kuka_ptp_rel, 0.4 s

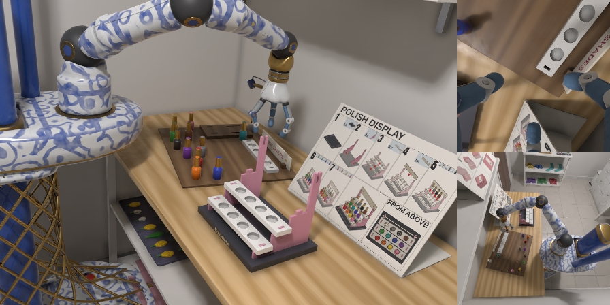R joints -122 -61 -119 84 -55 69 21, 553 -205 162, -2 1 -100, 98 -17 -2, 75, tips 0 -45 147, 40 23 147, -40 23 147. Torso joints 588. Base. Camera -201 -1143 626, 50 76 -42, 86 -51 10

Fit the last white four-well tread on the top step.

PTP_REL {A1 -10.73, A2 -5.42, A3 -3.48, A4 -3.56, A5 -3.22, A6 -3.79, A7 9.64}
GRIP(74.5)
